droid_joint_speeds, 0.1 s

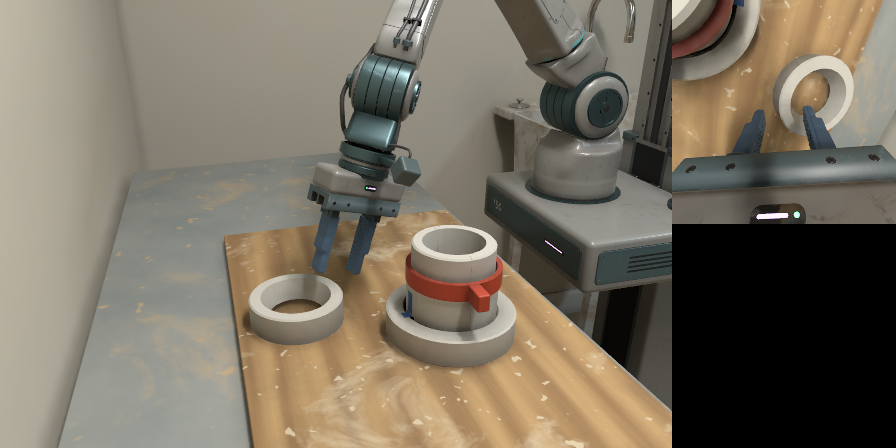R joints -2 33 34 107 -42 32 -47, 561 253 73, 31 10 -95, 89 31 33, 44. Torso joints 504. Base. Camera 703 919 416, -19 -90 -39, -97 22 -3

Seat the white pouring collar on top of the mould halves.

[-0.11, 0.12, -0.14, 0.01, -0.14, -0.13, 0.13, 0.60, 0.000, 0.000, 0.000, 0.00]
